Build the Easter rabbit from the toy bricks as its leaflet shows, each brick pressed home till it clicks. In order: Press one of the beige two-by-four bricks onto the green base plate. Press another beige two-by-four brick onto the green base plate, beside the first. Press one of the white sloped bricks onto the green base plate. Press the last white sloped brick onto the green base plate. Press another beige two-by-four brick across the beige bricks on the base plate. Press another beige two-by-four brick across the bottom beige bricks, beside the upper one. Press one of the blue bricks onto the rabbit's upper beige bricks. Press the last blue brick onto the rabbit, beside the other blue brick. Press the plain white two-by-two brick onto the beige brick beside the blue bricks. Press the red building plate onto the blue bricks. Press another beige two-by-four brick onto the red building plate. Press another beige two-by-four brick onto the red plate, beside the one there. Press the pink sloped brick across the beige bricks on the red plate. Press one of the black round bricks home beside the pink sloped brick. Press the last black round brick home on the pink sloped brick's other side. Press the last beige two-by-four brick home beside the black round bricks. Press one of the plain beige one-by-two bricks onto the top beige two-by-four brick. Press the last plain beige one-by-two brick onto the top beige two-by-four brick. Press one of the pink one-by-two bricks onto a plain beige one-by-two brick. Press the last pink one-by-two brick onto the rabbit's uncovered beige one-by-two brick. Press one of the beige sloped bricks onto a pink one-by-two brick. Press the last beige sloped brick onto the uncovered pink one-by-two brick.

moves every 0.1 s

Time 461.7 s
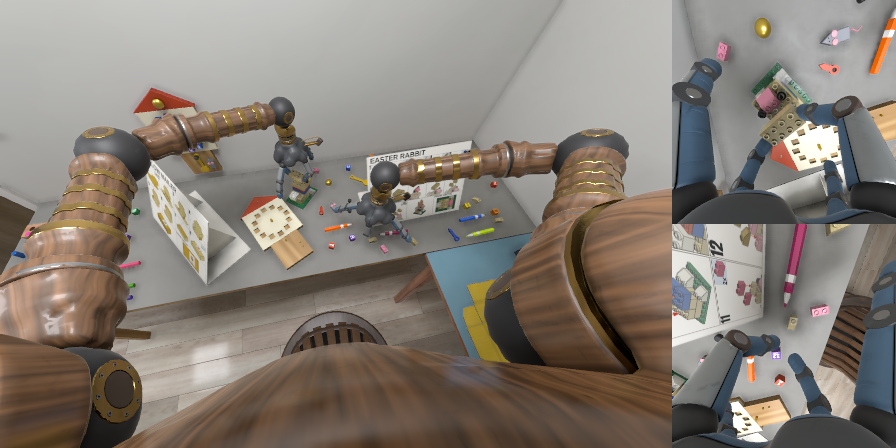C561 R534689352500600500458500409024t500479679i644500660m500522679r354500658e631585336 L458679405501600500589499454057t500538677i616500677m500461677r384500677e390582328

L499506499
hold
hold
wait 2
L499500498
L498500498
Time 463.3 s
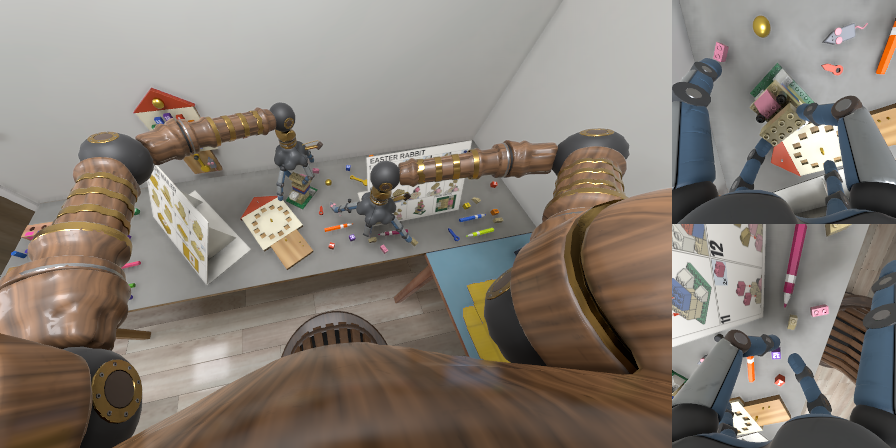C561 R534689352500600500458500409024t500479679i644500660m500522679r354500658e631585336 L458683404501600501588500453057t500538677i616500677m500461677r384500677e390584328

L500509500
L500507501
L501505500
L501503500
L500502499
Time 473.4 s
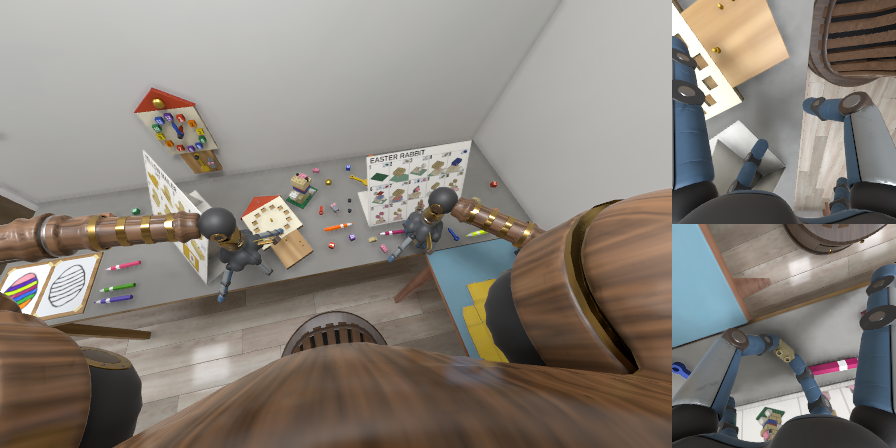C561 R580710348500600500437500578026t500477678i637500665m500522678r363500664e655616278 L430689313500600500585500447080t500549679i643500660m500450679r354500658e339583275

R500501499i493500505r508500506
R500502499i495500504r508500505
Ri494500504r508500505
Ri496500502m500481489r508500505
Ri499500501r508500505
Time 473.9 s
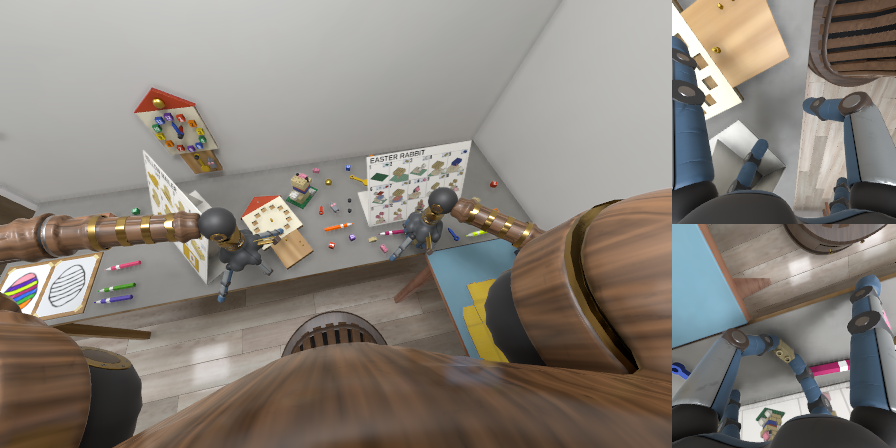C561 R580710348500600500437500578026t500477678i624500674m500522678r375500672e655616278 L430689313500600500585500447080t500549679i643500660m500450679r354500658e340583275

Rr509500504
Rr507500504
Rr506500503
hold
hold
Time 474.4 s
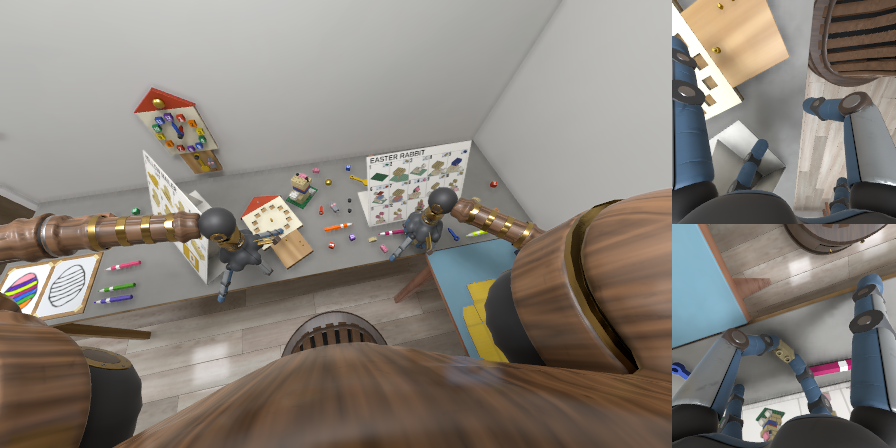C561 R580710348500600500437500578026t500477678i627500672m500522678r384500677e655616278 L430689313500600500585500447080t500549679i643500660m500450679r354500658e340583275

R500499499
R500497499
R500491499
R499484500
R492479500
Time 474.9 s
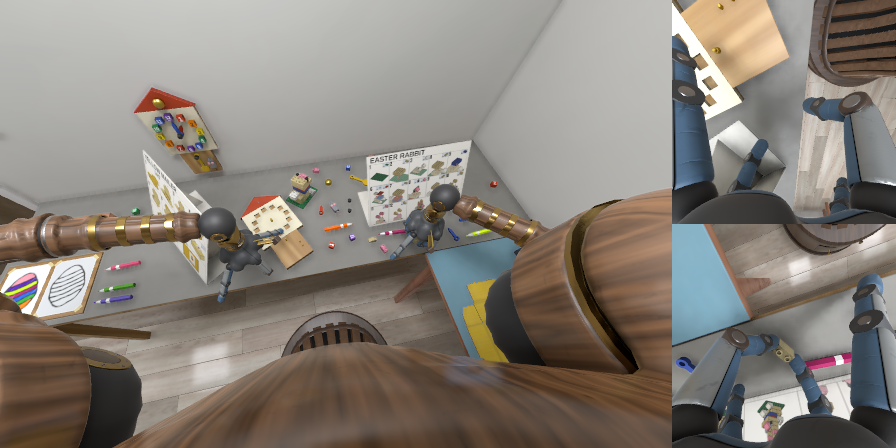C561 R580707348500600500437500578026t500477678i627500672m500522678r384500677e655615278 L430689313500600500585500447080t500549679i643500660m500450679r354500658e339583275

R483477501
R471480501500503500500
R461483502500506500500
R453485503500509500500
R451486503500511500500
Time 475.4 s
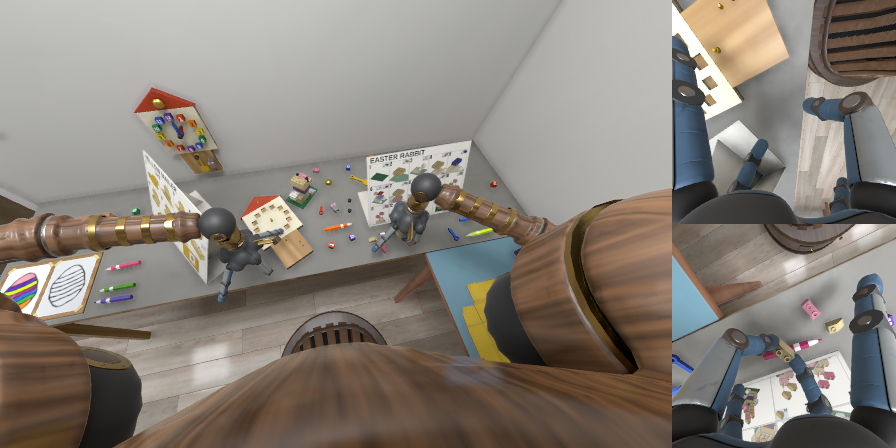C561 R560695349500600500446500584026t500477678i627500672m500522678r384500677e649620290 L430689313500600500585500447080t500549679i643500660m500450679r354500658e339583275

R450487503500513500500
R449489503500513500500
R449490505500513500500e462522535
R450489507500513500500e464509541
R451489510500513500500e467496547
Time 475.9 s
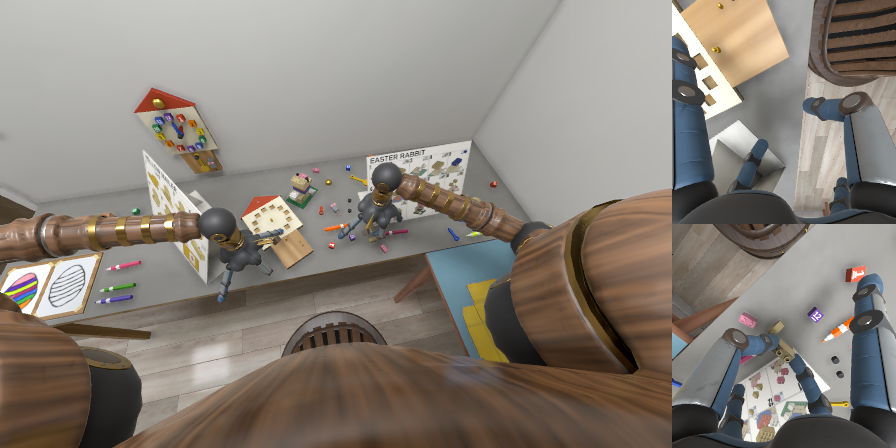C561 R532689352500600499469501595026t500477678i627500672m501522678r385500677e629631309 L430689313500600500585500447080t500549679i643500660m500450679r354500658e340583275

R452490513501513501500e468487550
R453490517501513501500e464491544
R454489520501513501500e458501535
R455490523501513501500e460494535
R457490525501513501500e463484537
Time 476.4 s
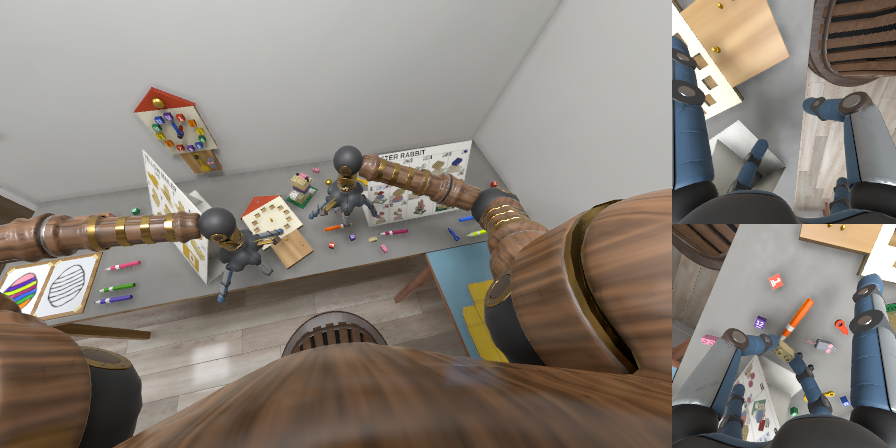C561 R506684363500600500495500600026t500477678i627500672m501522678r385500677e608627332 L430689313500600500585500447080t500549679i643500660m500450679r354500658e340582275

R460490529501514501500e462486531
R462491532501514501500e460492524
R463491534501513502500e460493521
R464491535501513502500e461491519
R465491536501513501500
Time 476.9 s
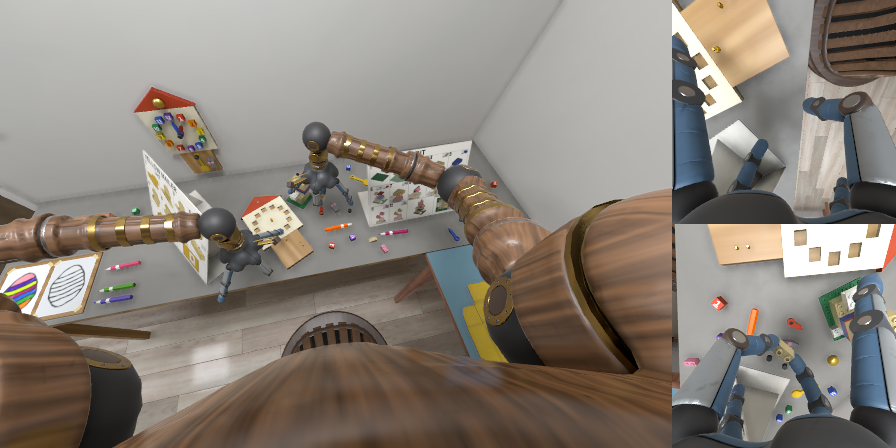C561 R484679380500600499522501598026t500477678i627500672m501522678r385500677e585621346 L430689313500600500585500447080t500549679i643500660m500450679r354500658e340583274

R466491537501513501500
R467491536502513501500
R468492535502512501500e461484514
R471493533502511501500e463482512
R474493530502509501500e465484509
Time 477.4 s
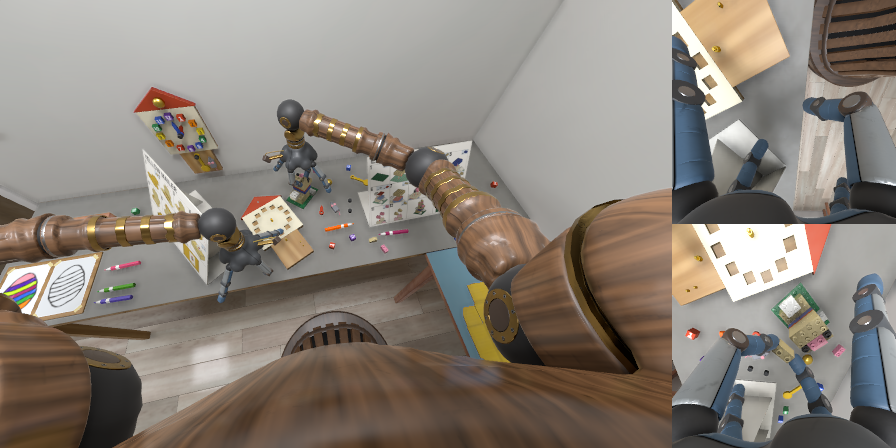C561 R465675399500600499544501590026t500477678i627500672m501522678r385500677e561613354 L430689313500600500585500447080t500549679i643500660m500450679r354500658e340583274

R477495527502506501500e467485507
R480497524502504501500
R485500520
R489504515
R496508509501500501500
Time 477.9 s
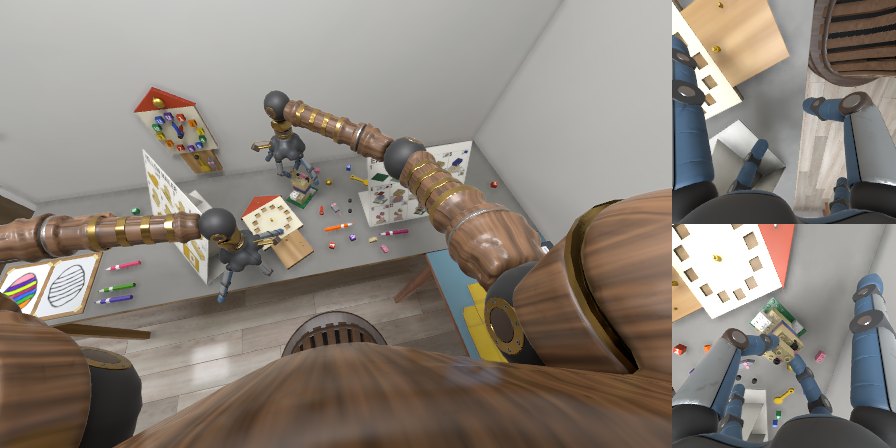C561 R454676409499600500548500588026t500477678i627500672m501522678r385500677e546607356 L430689313500600500585500447080t500549679i643500660m500450679r354500658e341583274

R500509503
R503506501
hold
hold
hold
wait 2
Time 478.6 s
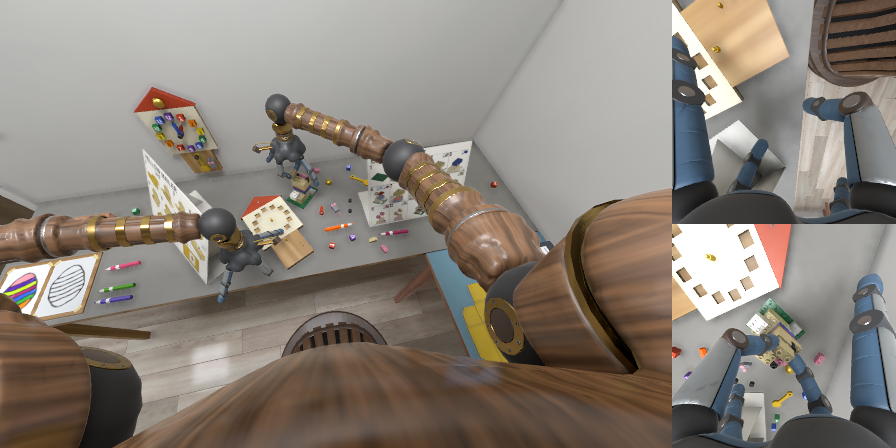C561 R454679410499600501548500588026t500477678i627500672m501522678r385500677e545608355 L430689312500600500585500447080t500549679i643500660m500450679r354500658e340583274

R503499499
hold
Rt500512493m499481489
hold
hold
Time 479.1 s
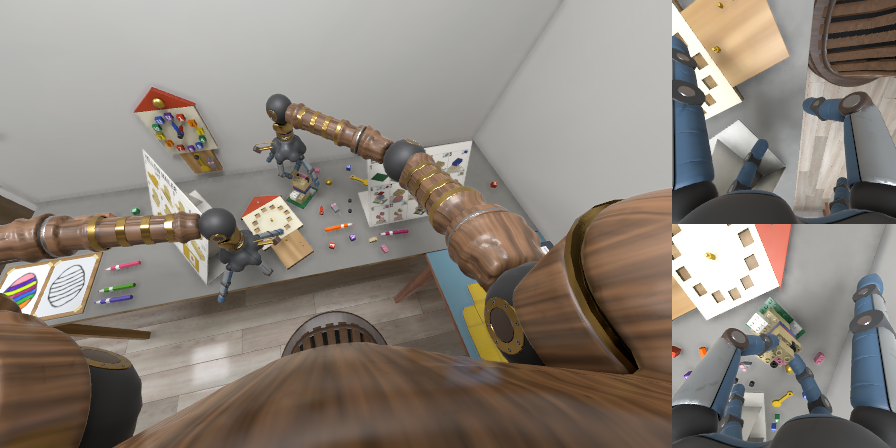C561 R455679410499600501548500587026t500477678i627500672m500522678r385500677e546608355 L430689313500600500585500447080t500549679i643500660m500450679r354500658e340583274

hold
hold
hold
R501502499499499499500
R501505499499499498500
R500506498
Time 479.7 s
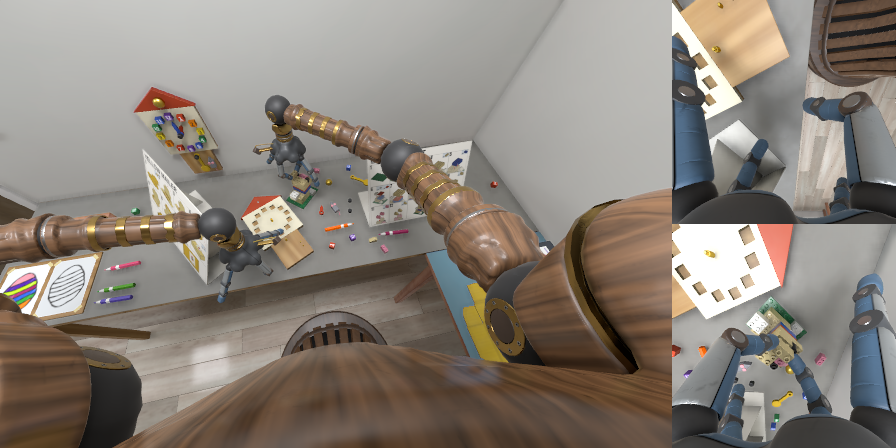C561 R454680410500600500548500588026t500476678i627500672m500522678r385500677e544608355 L430689313500600500585500447080t500549679i643500660m500450679r354500658e340583274

R501504498
R502503499500500500500
hold
R501502499
R500503499
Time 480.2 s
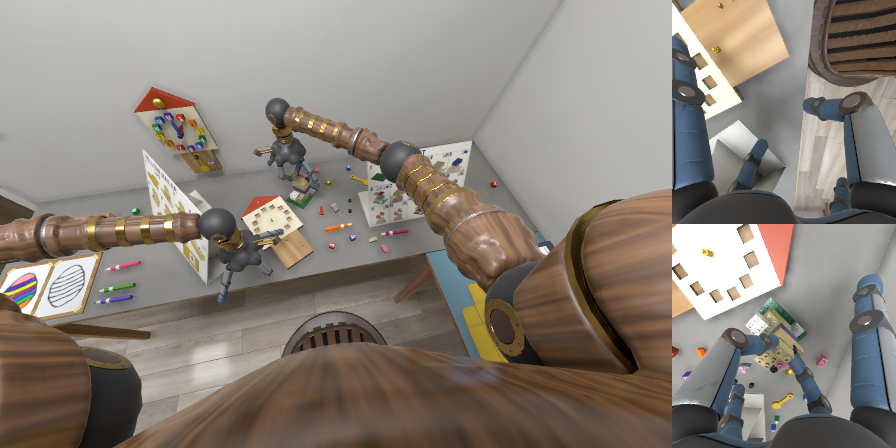C561 R454682409501600499548500588026t500477678i627500672m500522678r385500677e543609355 L430689313500600500585500447080t500549679i643500660m500450679r354500658e340583274

R501503499
R501503499
R501505499
R501505498
R501505498m501484492
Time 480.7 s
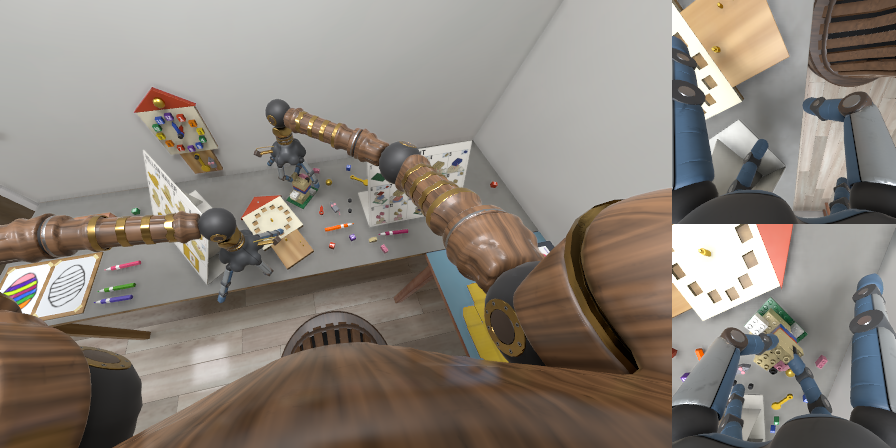C561 R454683410501600500548500588025t500476678i627500672m500521676r385500677e543609355 L430689313500600500585500447080t500549679i643500660m500450679r354500658e340583275

R501506498
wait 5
R501503498t500513494m501485493
R501500498t500510495i501500499m501489495
R501499498t500503498i501500500m500496498
Rt500499500i501500500m500500499
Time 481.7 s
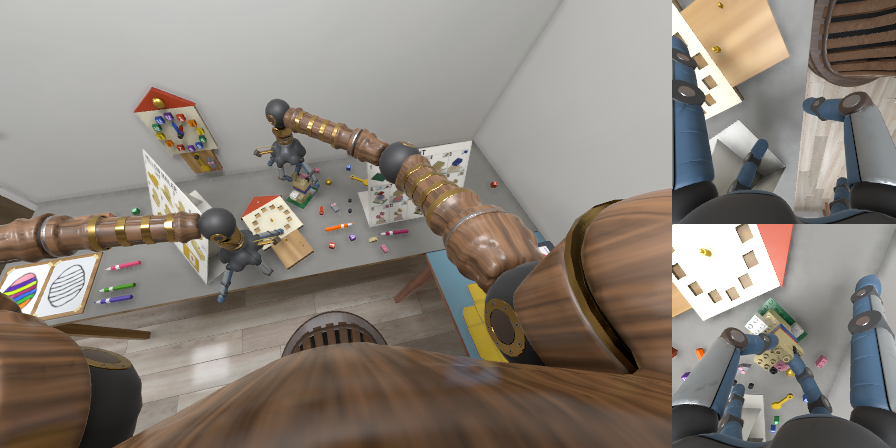C561 R454683410501600500548500588026t500475678i626500673m500521677r385500677e543609354 L430689313500600500585500447080t500549679i643500660m500450679r354500658e340582274

Rt500499500m500501500
Rt500499500m500502500
Rt500498499m500502500
Rm500502500
Rt500499500
R501498499
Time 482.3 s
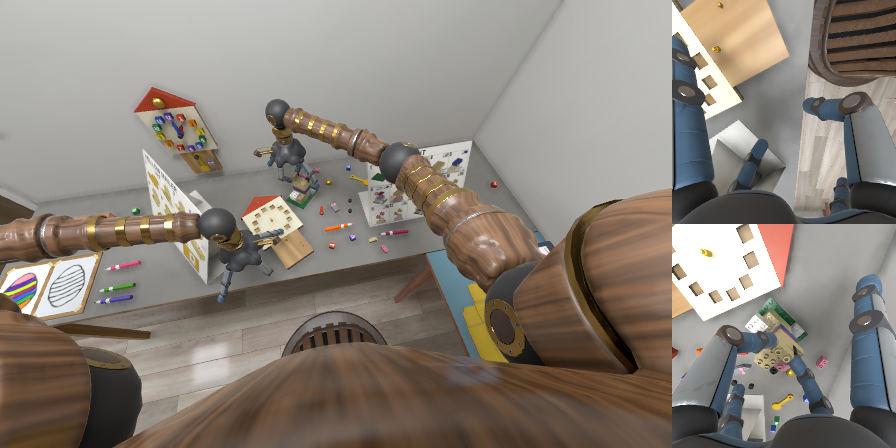C561 R454683409501600499548500588032t500472678i627500673m500523676r385500677e543609354 L430689313500600500585500447080t500549679i643500660m500450679r354500658e340582274

R501493499m500502501e497493503
R501488500
R502485500i504500497r494500497
R502485499t500502500i520500485m500502502r469500480
R502489499t500507500m500496502
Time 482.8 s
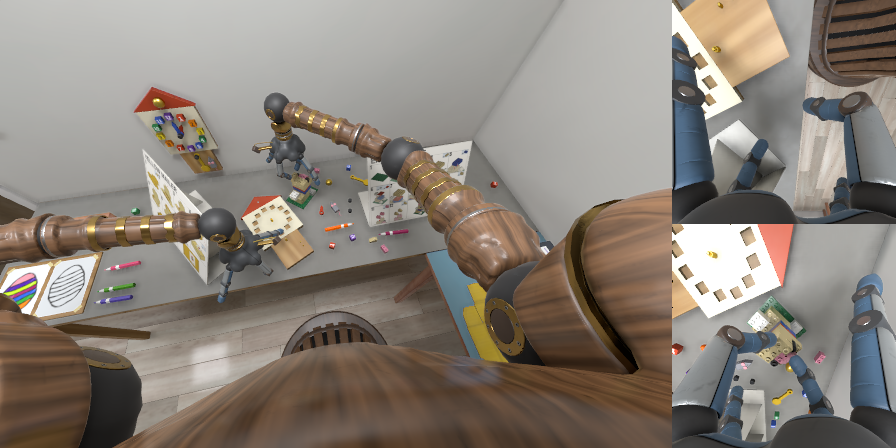C561 R454677409500600500548500588034t500472678i630500670m500525677r374500672e544606356 L430689313500600500585500447080t500549679i643500660m500450679r354500658e340582274

R502494499t500511501m500492502r480500485
R502498499t500511501m500489501
R502500499501500501500t500502499i503500497m500496498r499500499
Rt500506497i499500501m500490495r504500503
Rt500505500i502500498m500495500r499500500
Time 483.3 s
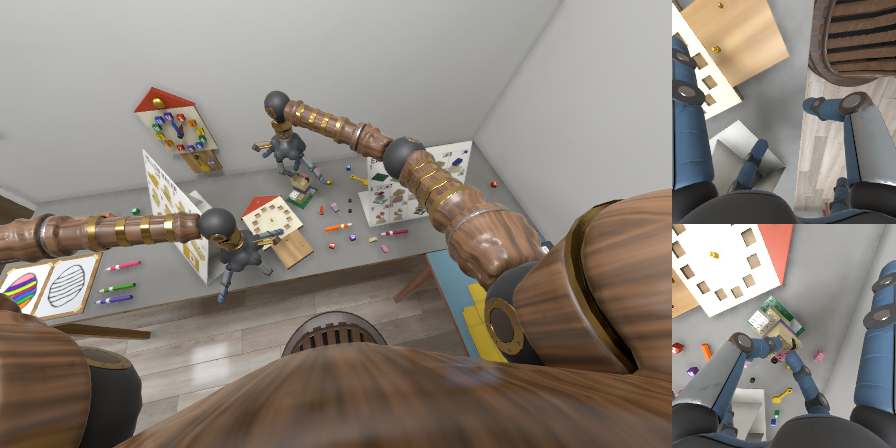C561 R455676409500600500548500588013t500483678i643500660m500515677r355500659e545607356 L430689313500600500585500447080t500549679i643500660m500450679r354500658e340583274

Rt500503499i502500498m500496499r500499500
Rt500506497i499500501m500492496r504500504
Rt500499501i503500497m500501501r499500499
Rt500502500i502500498m500497499r501500500
Rt500506497i499500501m500492496r502500502
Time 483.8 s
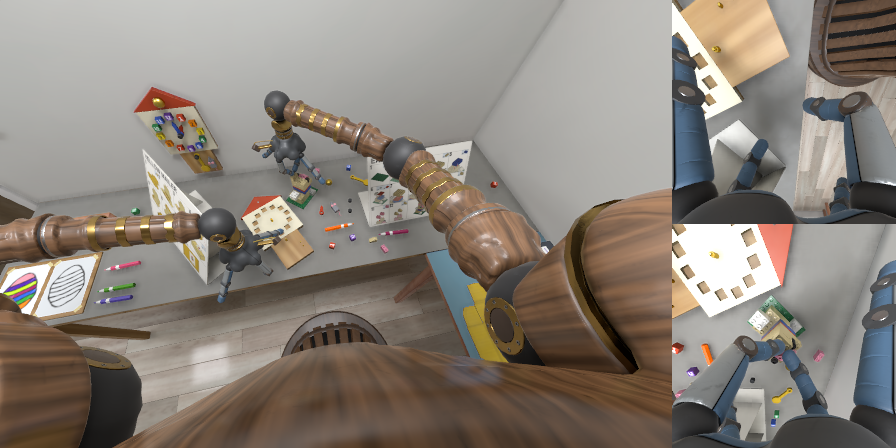C561 R455676409500600500548500588002t500488678i642500661m500510677r358500661e545606356 L430689313500600500585500447080t500549679i643500660m500450679r354500658e340582274

Rt500499500i504500497m500502501r496500496
Rt500502499i503500498m500498499r496500496
Rt500498502i504500496m500504503r494500494
Rt500501500i502500498m500499500r495500495
Rt500505497i496500503m500492495r498500498
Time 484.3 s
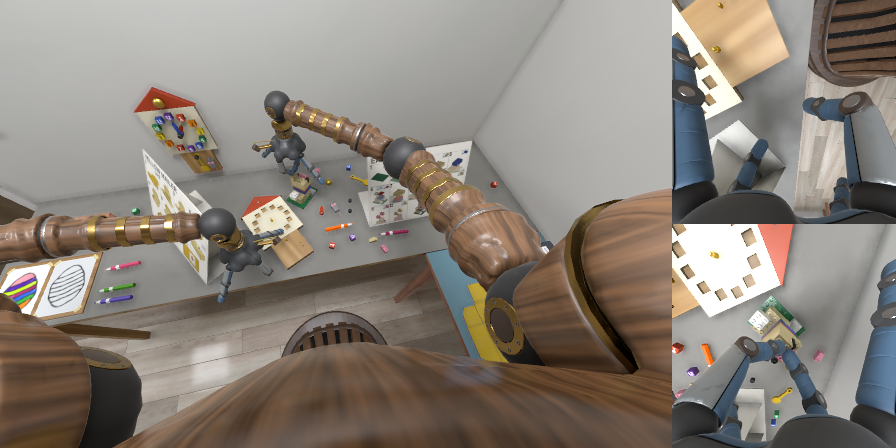C561 R455676409500600500548500588000t500491677i644500659m500508676r361500664e545606356 L430689313500600500585500447080t500549679i643500660m500450679r354500658e340582274

Rt500500501i501500499m500499500r494500494
Rt500503499i497500502m500496498r496500496
Rt500499500i492500506m500501500r499500499
Rt500498501i503500498m500504502r493500494
hold
Rr491500492
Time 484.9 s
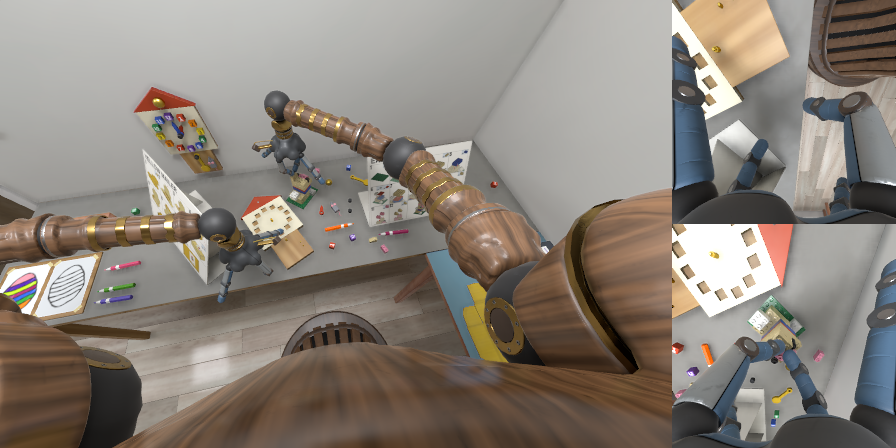C561 R455676409500600500548500588003t500489678i645500658m500511678r358500661e545606356 L430689313500600500585500447080t500549679i643500660m500450679r354500658e340583274

R501500498m500501501r495500496
R501502498r496500496
R501503498r497500497
R501503499r499500499
R502503499
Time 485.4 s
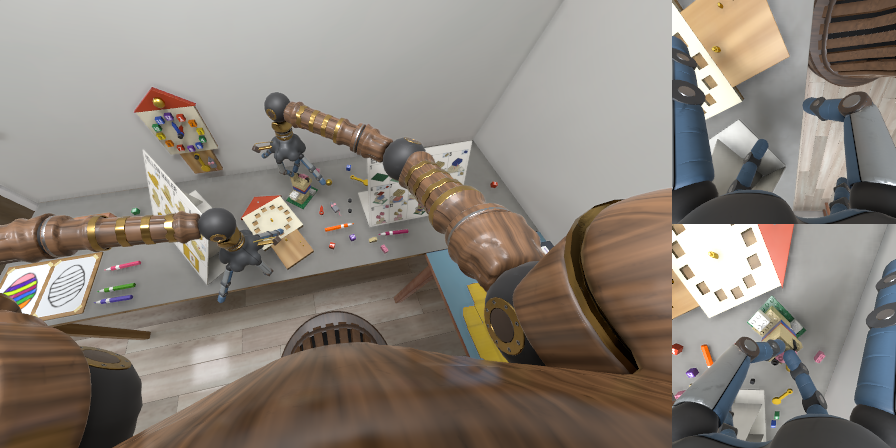C561 R455677409500600500548500588004t500489678i645500658m500512679r354500657e545607356 L430689313500600500585500447080t500549679i643500660m500450679r354500658e340583275

R502505499t500499501
R501506499
R501507499
R501508499t500497502m500498499
R501509499t500496502m500497499
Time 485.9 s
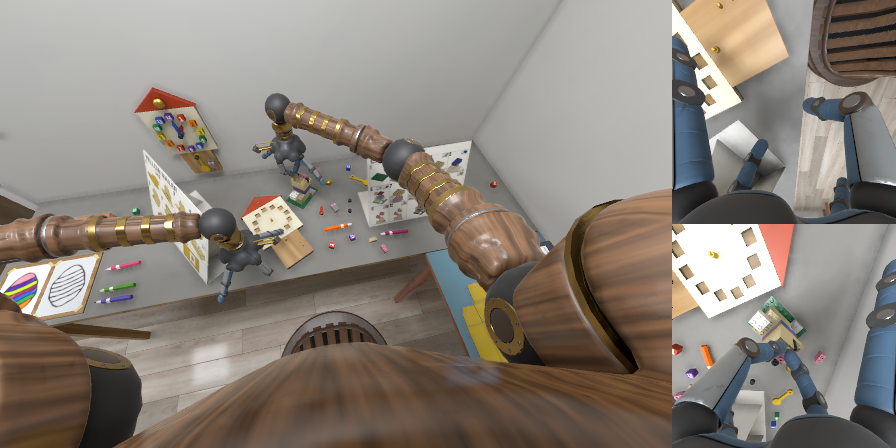C561 R455678410499600500547500588003t500491678i645500658m500514680r354500658e545607356 L430689313500600500585500447080t500549679i643500660m500450679r354500658e340583275

hold
Rt500495503m500496499
Rt500495503
Rt500494503
Rt500494503m501496498
hold
Rt500494504
Rt500493504
R501509499m501496497
R501507499t500492504m501495497
R501504499
R501501499
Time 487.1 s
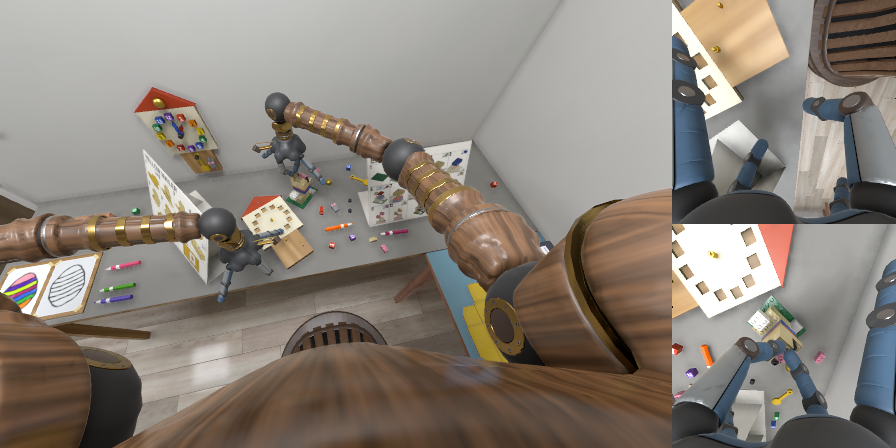C561 R455678410500600500548500588003t500490678i645500658m500513679r354500658e545607356 L430689313500600500585500447080t500549679i643500660m500450679r354500658e340583275

R501500498t500488505m500498498
R501499498t500487504m500503499
R502497498t500487503m500506501
R502491498m500506502
R503484498t500495500m500505502e500491504
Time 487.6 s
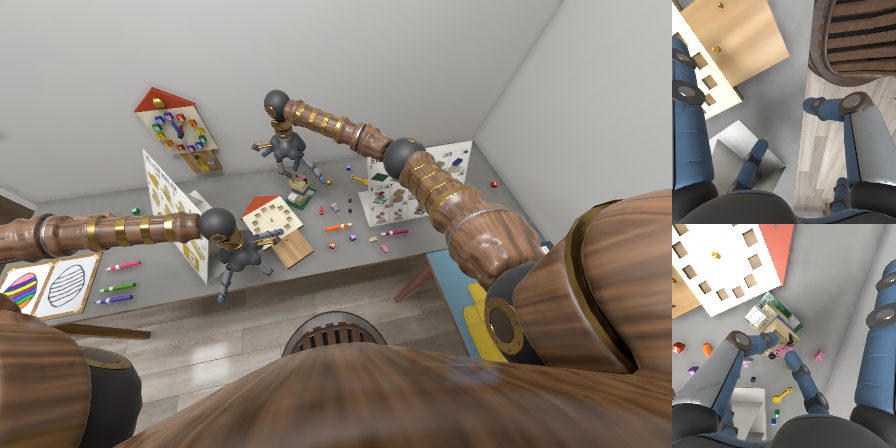C561 R455675409500600500548500588021t500475682i645500658m501515678r354500658e546607356 L430689313500600500585500447080t500549679i643500660m500450679r354500658e340582274

R509480494t500499498m499509501
R519480488500499500500t500496497m499514500
R531487481500497500500t500494498m500514500
R541494477499495500500e541511496
R546499474499492500500e546512493
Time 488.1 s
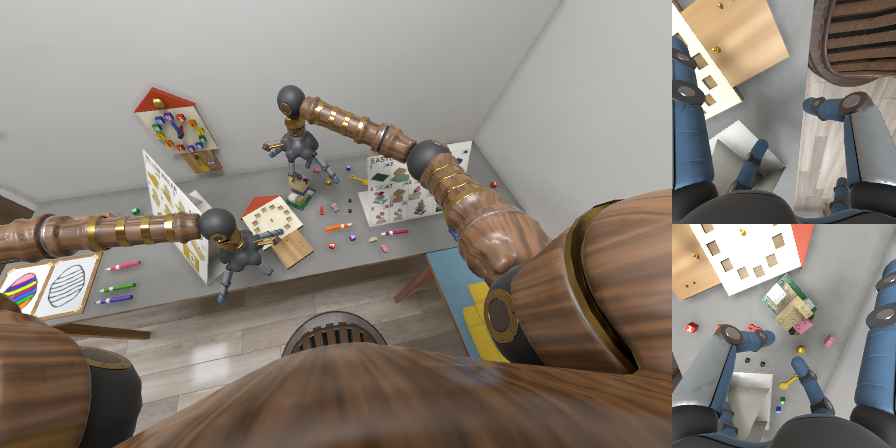C561 R470668401499600501542499591042t500468679i645500658m500530679r354500658e562609356 L430689313501600500585500447080t500549679i643500660m500450679r354500658e340583274

R548502472499488499500e547514489
R548503471499486499500m500501500e546513487
R548503471499485499500e546510485
R548503472499484499500e549499487
R549504472499484499500e551489488
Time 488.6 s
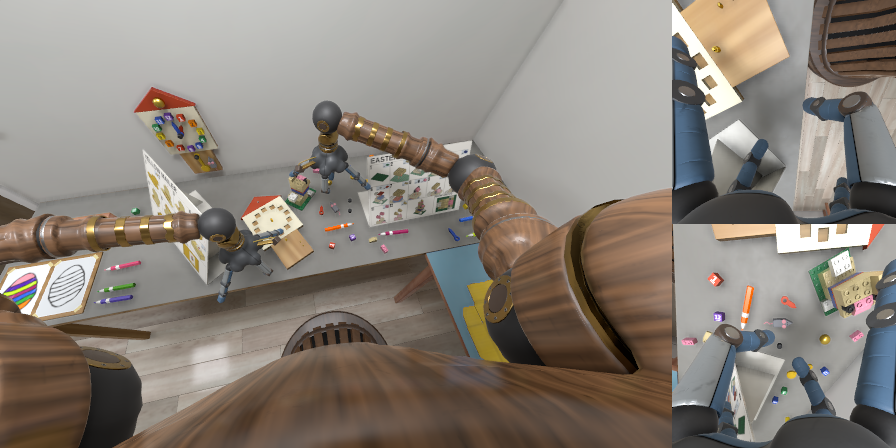C561 R493669387500600502518498598044t500468679i645500658m500532679r354500658e590614349 L430689313501600500585500447080t500549679i643500660m500450679r354500658e340582274

R549504472498484499500e550492484
R549504472498484500500e546498478
R549503472498484500500e545499475
R549503473499484499500e544498473
R549504474499484499500e543496471
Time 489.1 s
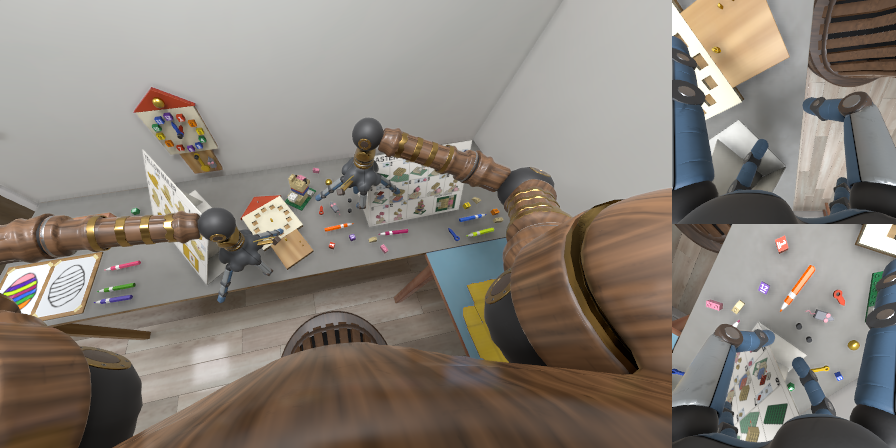C561 R523671371499600501484498599044t500468679i645500658m500532679r354500658e618612336 L430689313500600500585500447080t500549679i643500660m500450679r354500658e340582274

R550504476499484499500e542493468
R552505479499484499500e542491465
R553505482499484499500e540489464
R553506486499484499500e538487463
R553506489499485500500e535484462
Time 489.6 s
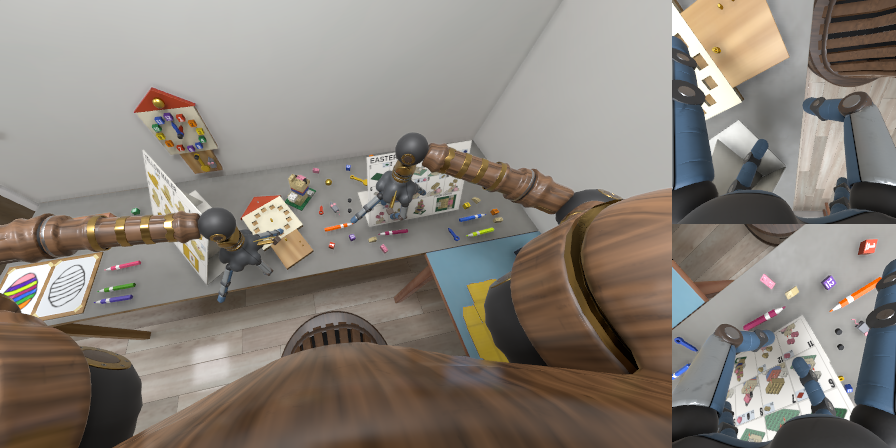C561 R551674362500600501454499589044t500468679i645500658m500532679r354500658e642606315 L430689313500600500585500447080t500549679i643500660m500450679r354500658e339583275

R554506491499485500500
R554507493499484499500
R553507495500484499500
R554507497500485499500
R554507499500485499500e519479469
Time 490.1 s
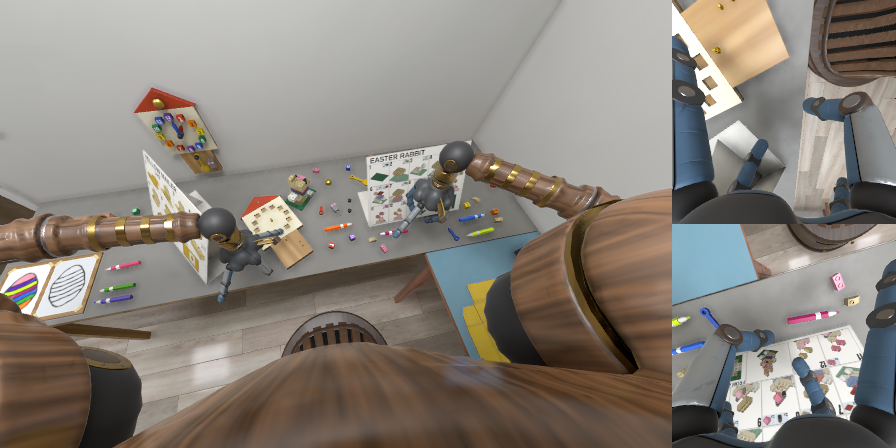C561 R582679360500600500430500571044t500468679i645500658m500532679r354500658e658597293 L430689313500600500585500447080t500549679i643500660m500450679r354500658e339583275

R553507500500484500500
R553507501500484500500
R553507501500485499500
R553507502500485499500
R553507504500484500500e507485484
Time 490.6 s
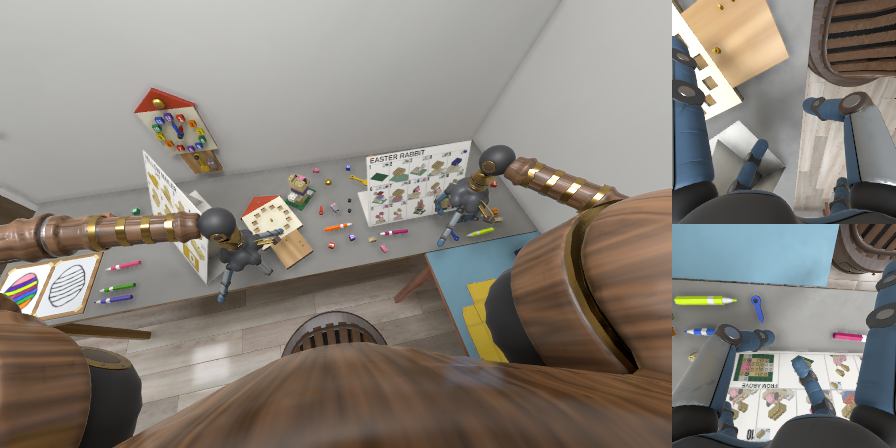C561 R612683362499600499411500546044t500468679i645500658m500532679r354500658e665588278 L430689313500600500585500447080t500549679i643500660m500450679r354500658e339583275

R553507505501484500500e505486488
R552507506501484499500
R552507507501484499500
R552507508500485499500
R552506510500485499500
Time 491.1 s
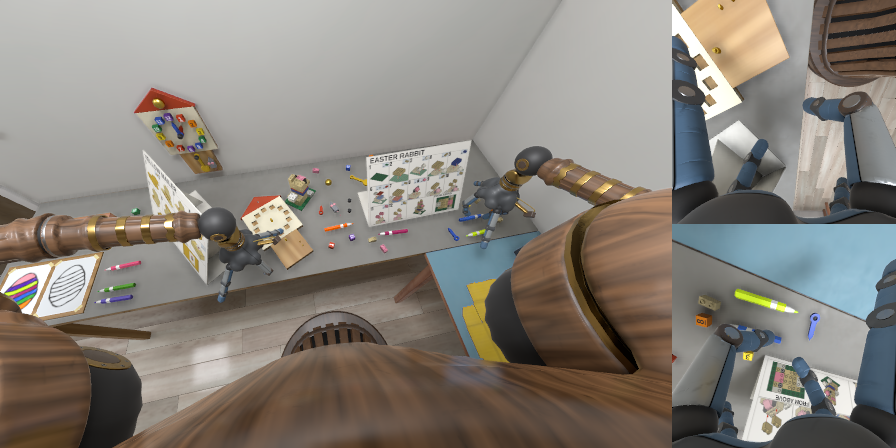C561 R641688367499600499401499517044t500468679i645500658m500532679r354500658e667583272 L429689313500600500585500447080t500549679i643500660m500450679r354500658e339583275

R550507511501485499500e500497504
R547507510501488499500e499499508
R544506510501491499500e498503509
R538506509501493499500e497506510
R533507507500495499500e497505511
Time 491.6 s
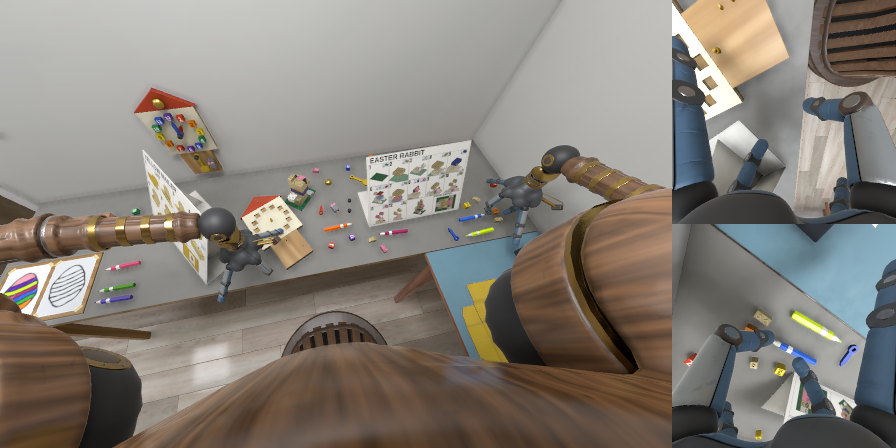C561 R666693374499600500400499497044t500468679i645500658m500532679r354500658e667584276 L429689313500600500585500447080t500549679i643500660m500450679r354500658e339583275

R528508506e496507511
R522508505e496508510
R513510503501500499500e497506509
R505512500e497509504
R500507499e498506503
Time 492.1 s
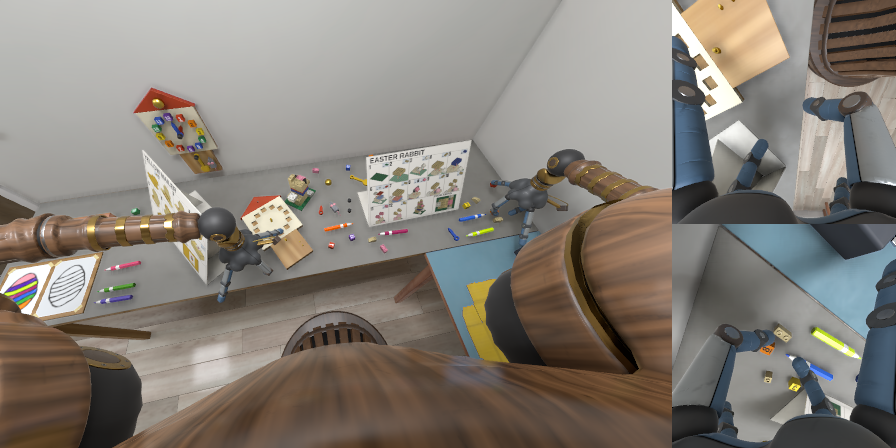C561 R675699376499600500400499496044t500468679i645500658m500532679r354500658e665588280 L429689313500600500585500447080t500549679i643500660m500450679r354500658e339583275

hold
hold
R499499499
hold
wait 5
R498498498
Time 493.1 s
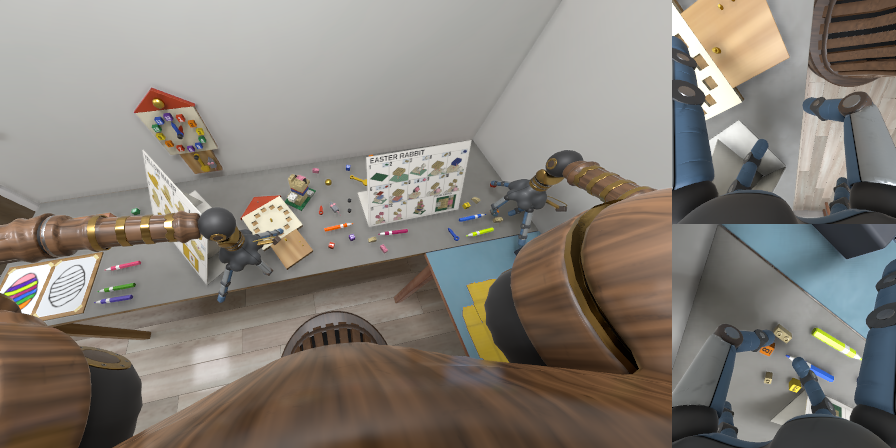C561 R675699376500600500400500496044t500468679i645500658m500532679r354500658e665588280 L429689313500600500585500447080t500549679i643500660m500450679r354500658e339582275

hold
R498498499
hold
hold
R503505498
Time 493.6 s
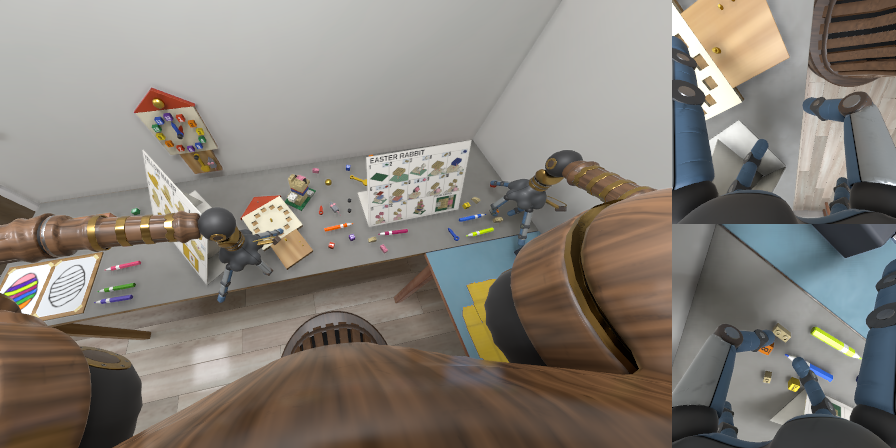C561 R674699376500600500400500496044t500468679i645500658m500532679r354500658e665588280 L429689313500600500585500447080t500549679i643500660m500450679r354500658e339582275

R505512497
R503516497
R501517498
R499514499
R499510500
